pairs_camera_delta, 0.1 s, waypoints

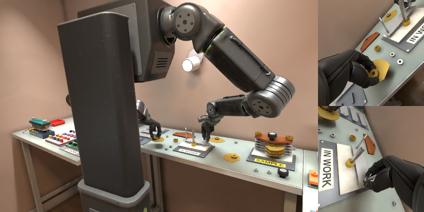R 237 161 952, 8 98 20, -15 -19 97, 11, tips 12 27 104, 20 51 106, 5 50 105, -8 36 47, -19 35 43. L -17 167 1026, 8 98 20, -70 20 -68, 18, tips 13 -22 104, 20 -53 106, 5 -53 105, -8 -34 50, -17 -33 45. Base. Camera 425, -8 -98 -20

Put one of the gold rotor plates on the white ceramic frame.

R: position x=+1 y=-89 z=-19 rotation rx=+0.4 ry=+5.7 rz=+1.1 grip=+13 thumb thumb_x=+0 thumb_y=-6 thumb_z=+0 index index_x=+0 index_y=+7 index_z=+0 middle middle_x=+0 middle_y=+8 middle_z=+0 ring ring_x=+0 ring_y=-2 ring_z=+5 little little_x=+0 little_y=-2 little_z=+5 | L: position x=+61 y=-62 z=-34 rotation rx=+2.7 ry=+33.9 rz=+7.2 grip=-14 thumb thumb_x=+2 thumb_y=-14 thumb_z=-4 index index_x=-2 index_y=+9 index_z=-3 middle middle_x=+0 middle_y=+5 middle_z=-2 ring ring_x=+0 ring_y=-1 ring_z=-3 little little_x=+0 little_y=-1 little_z=-2 | base forward=+0 left=+0 turn_left=+0.0
